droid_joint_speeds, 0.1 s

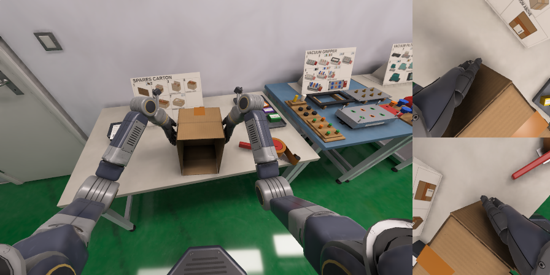R joints 3 47 -11 74 31 -98 103, 612 -52 948, 15 88 -45, 26 -47 -84, 29, tips 56 104 74, 27 143 97, 4 153 102, -18 145 98, -40 122 85. L joints 20 55 -42 72 52 -88 112, 614 56 947, 13 -88 -45, -27 -47 84, 29, tips 56 -104 75, 27 -143 97, 4 -153 102, -18 -145 98, -40 -123 85. Torso joints 564. Base. Head -3 47. Camera 115 -4 1425, 68 -4 -73, -5 -100 0

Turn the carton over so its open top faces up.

[0.06, -0.61, -0.06, 0.66, -0.19, 0.62, -0.26, 0.69, 0.000, 0.000, 0.000, 0.000, 0.000, 0.000, 0.000, 0.000, 0.000, 0.000, 0.000, 0.000, 0.000, 0.000, 0.000, 0.26, -0.55, -0.16, 0.65, -0.50, 0.53, -0.16, 0.70, 0.000, 0.000, 0.000, 0.000, 0.000, 0.000, 0.000, 0.000, 0.000, 0.000, 0.000, 0.000, 0.000, 0.000, 0.000, 0.001, 0.000, 0.000, 0.00, 0.00, 0.00]
